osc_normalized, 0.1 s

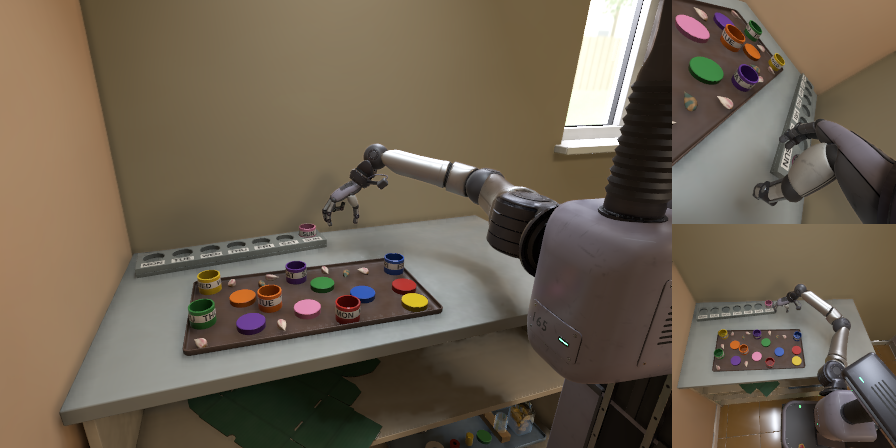R 286 -614 103, -2 -2 -100, 100 -4 -2, 60, tips 13 3 104, 19 75 105, 5 75 105, -8 34 55. Base. Camera 489 357 461, -18 -92 -35, -98 19 0

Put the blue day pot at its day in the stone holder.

[-0.075, 0.093, 0.000, 0.004, -0.002, 0.111, -0.49, 0.000, 0.000, 0.000, 0.000, 0.000, 0.000, 0.000, 0.000, 0.000, 0.000, 0.000, 0.000, 0.000, 0.000, 0.000]
